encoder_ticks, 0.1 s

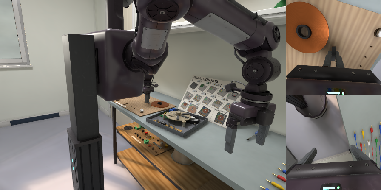R joints 52 133 -63 126 -73 18 -164, 201 -519 213, 0 -1 -100, 97 -25 0, 110. L joints 97 56 -121 88 -64 5 -136, 495 359 48, 1 -1 -100, -98 -21 -1, 12. Torso joints 760. Base. Camera -275 -693 466, 55 79 -27, 83 -56 2
2638,3567,1334,3480,1222,2258,181,110,3148,2688,674,3045,1318,2104,496,12,760,0,0,2048

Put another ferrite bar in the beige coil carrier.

2638,3566,1334,3480,1222,2258,182,110,3141,2659,710,3118,1306,2084,711,9,760,0,0,2048
